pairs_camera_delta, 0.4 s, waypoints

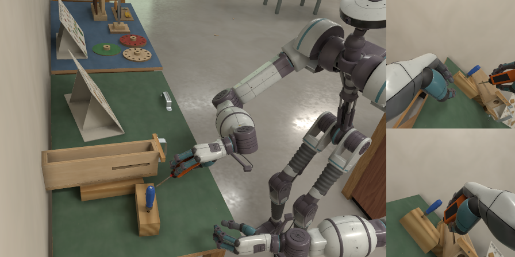R -40 147 1253, -76 53 38, -57 -25 -78, 36, tips 8 29 151, 32 80 154, 7 90 156. L 100 340 1230, -72 -30 62, 69 -36 63, 18, tips 21 -39 153, 29 -78 154, 6 -78 154. Base. Camera 1888, 13 -79 -60

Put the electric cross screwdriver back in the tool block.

R: position x=-72 y=-29 z=-20 rotation rx=-8.6 ry=+23.9 rz=-4.6 grip=-15 thumb thumb_x=+5 thumb_y=+18 thumb_z=-3 index index_x=-1 index_y=-10 index_z=-3 middle middle_x=+0 middle_y=-9 middle_z=-3 | L: position x=+0 y=+0 z=+0 grip=-1 thumb thumb_x=+0 thumb_y=-1 thumb_z=+0 index index_x=+0 index_y=+0 index_z=+0 middle middle_x=+0 middle_y=+0 middle_z=+0 | base forward=+0 left=+0 turn_left=+0.0
